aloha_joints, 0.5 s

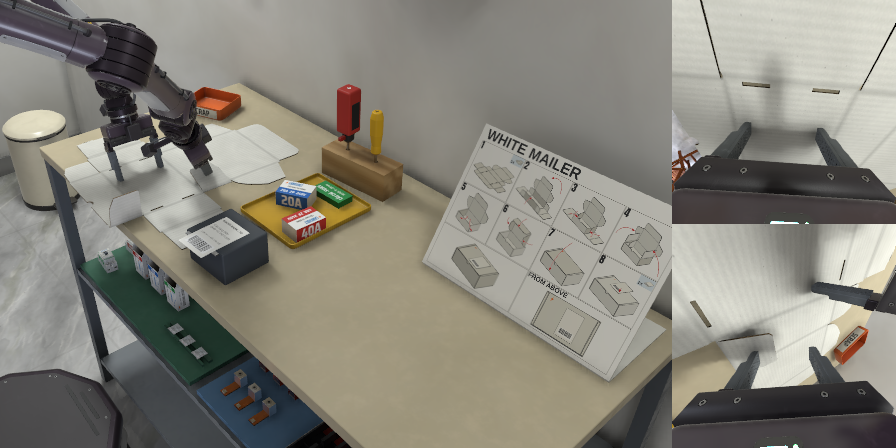R joints 64 28 -112 71 -12 -6 134, 574 -52 53, 41 46 -78, 0 86 51, 70. L joints 71 18 -124 72 -32 5 56, 464 44 17, 0 -31 -95, 100 0 0, 92. Torso joints 935. Base. Camera -86 -1375 886, 52 63 -58, 78 -63 1
[1.244, 0.318, -2.161, 1.248, -0.562, 0.080, 0.982, 0.84, 1.115, 0.489, -1.959, 1.234, -0.202, -0.098, 2.343, 0.64, 0.935, 0.000, 0.000, 0.000]

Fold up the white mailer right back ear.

[1.219, 0.300, -2.168, 1.207, -0.547, 0.087, 0.971, 0.84, 1.098, 0.458, -1.947, 1.196, -0.209, -0.096, 2.341, 0.64, 0.934, 0.000, 0.000, 0.000]
